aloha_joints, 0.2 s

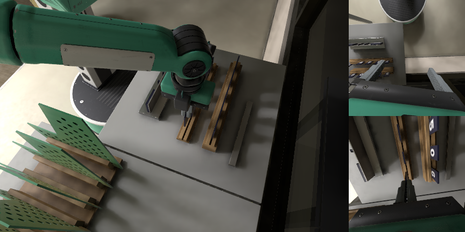R joints 112 33 -123 86 -69 71 -59, 665 -221 113, 0 1 -100, 98 22 0, 3. L joints 97 35 -64 110 -73 115 -99, 482 138 318, 0 0 -100, 0 100 0, 110. Torso joints 505. Camera 808 -466 593, -30 39 -87, 83 56 -3
[1.697, 0.606, -1.125, 1.928, -1.272, 2.011, -1.730, 1.00, 1.954, 0.579, -2.149, 1.502, -1.209, 1.244, -1.023, 0.03, 0.505]

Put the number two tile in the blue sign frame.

[1.697, 0.606, -1.125, 1.927, -1.272, 2.011, -1.730, 1.00, 2.010, 0.585, -2.128, 1.586, -1.195, 1.276, -0.950, 0.00, 0.505]
